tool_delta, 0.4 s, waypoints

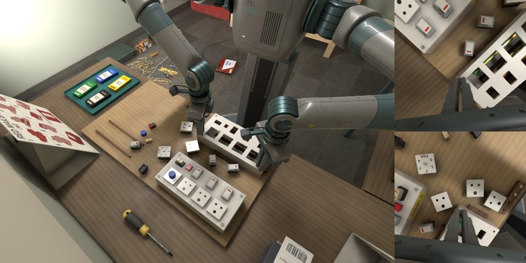R -5 653 515, 0 100 0, 28 0 96, 7. L 199 653 358, 0 100 0, -27 0 96, 7. Base. Camera 727, -2 79 62, 100 3 0

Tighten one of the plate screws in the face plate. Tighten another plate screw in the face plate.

R500500500500500499515 L500500499500500499515 B500500500
